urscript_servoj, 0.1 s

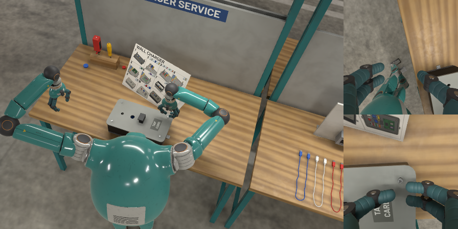R joints 78 58 -58 113 -91 97 -4, 412 -161 133, 0 1 -100, -26 -97 -1, 15, tips 0 -17 129, 12 15 130, -12 15 130. L joints 76 113 -41 119 -59 103 1, 288 398 318, 0 0 -100, 84 -54 0, 55, tips 0 37 146, 12 -36 147, -12 -35 146. Torso joints 481. Base. Camera -729 -120 1737, 58 -3 -81, 6 -100 8
servoj([1.3657, 1.0093, -1.0068, 1.9748, -1.5854, 1.6882, -0.0691]) # right
rq_move(225) # right
set_thumb([0.000, -0.017, 0.129]) # right
set_index([0.012, 0.015, 0.130]) # right
set_middle([-0.012, 0.015, 0.130]) # right
servoj([1.3234, 1.9799, -0.7081, 2.0781, -1.0233, 1.7982, 0.0218]) # left
rq_move(144) # left
set_thumb([0.000, 0.037, 0.146]) # left
set_index([0.012, -0.036, 0.147]) # left
set_middle([-0.012, -0.035, 0.146]) # left
set_torso([0.481])
set_base([0.000, 0.000, 0.0000])

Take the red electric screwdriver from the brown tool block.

servoj([1.3639, 1.0212, -1.0016, 1.9857, -1.5792, 1.6897, -0.0603]) # right
set_thumb([0.000, -0.016, 0.129]) # right
set_middle([-0.012, 0.014, 0.130]) # right
servoj([1.3156, 1.9939, -0.7151, 2.0718, -1.0258, 1.7902, 0.0164]) # left
rq_move(140) # left
set_thumb([0.000, 0.038, 0.146]) # left
set_middle([-0.012, -0.037, 0.146]) # left
